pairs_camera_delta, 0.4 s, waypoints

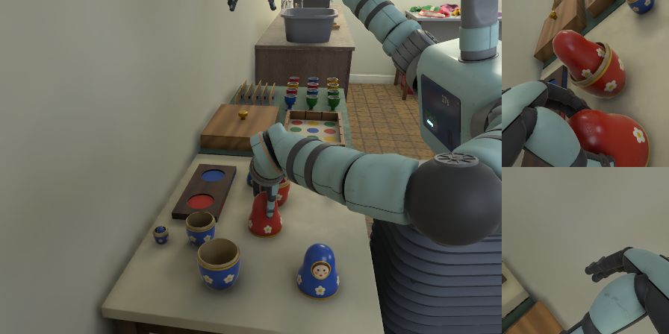R 4 -390 904, 1 87 49, -100 1 1, 81, tips 13 -10 103, 18 89 104, 3 90 105. L 30 79 777, 1 87 49, 25 47 -84, 46, tips 13 -10 105, 20 -69 105, 5 -69 105. Base. Camera 508, -1 -87 -49

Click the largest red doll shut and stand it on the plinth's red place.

R: position x=+0 y=+0 z=+0 | L: position x=-1 y=-36 z=-20 grip=-15 thumb thumb_x=+2 thumb_y=-23 thumb_z=-4 index index_x=-1 index_y=+13 index_z=-2 middle middle_x=+0 middle_y=+11 middle_z=-3 | base forward=+0 left=+0 turn_left=+0.0
